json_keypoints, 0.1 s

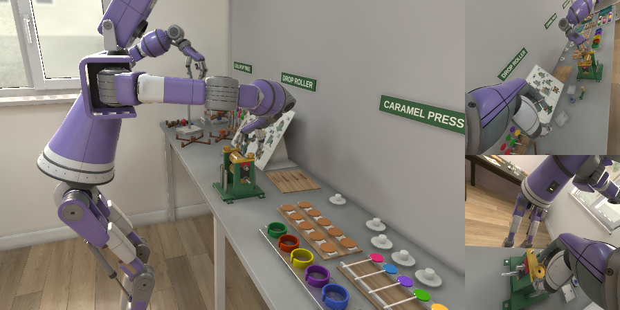R 492 -173 183, 0 1 -100, -81 59 1, 35, tips 15 22 124, 24 72 126, 6 72 125, -10 40 66. L 420 351 394, 0 0 -100, -77 64 0, 34, tips 15 -22 124, 24 -71 125, 6 -71 125, -10 -40 66. Base. Camera 42 -1222 592, 32 88 -35, 94 -34 1
{"right": {"points": [491.8, -174.9, 302.7, 514.1, -189.7, 182.6, 470.1, -157.3, 182.9], "thumb": [14.7, 22.2, 124.3], "index": [23.6, 71.9, 125.8], "middle": [6.4, 71.9, 125.1], "ring": [-9.8, 40.2, 66.1]}, "left": {"points": [420.2, 351.2, 514.2, 399.3, 368.5, 394.3, 440.7, 334.4, 394.1], "thumb": [15.4, -22.2, 124.0], "index": [23.7, -70.8, 125.2], "middle": [6.3, -70.8, 124.8], "ring": [-10.0, -40.1, 65.9]}, "base": [0.0, 0.0, 0.000]}

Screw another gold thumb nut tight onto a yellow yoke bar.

{"right": {"points": [492.7, -174.3, 296.7, 519.2, -181.5, 176.8, 466.4, -167.1, 176.7], "thumb": [15.3, 22.9, 124.3], "index": [23.5, 72.2, 125.8], "middle": [6.4, 71.7, 125.0], "ring": [-9.8, 40.2, 66.2]}, "left": {"points": [420.0, 351.3, 514.6, 399.1, 368.5, 394.6, 440.5, 334.4, 394.5], "thumb": [15.3, -22.3, 124.0], "index": [23.7, -71.0, 125.1], "middle": [5.8, -71.4, 124.8], "ring": [-9.9, -40.2, 65.1]}, "base": [0.0, -0.2, 0.000]}
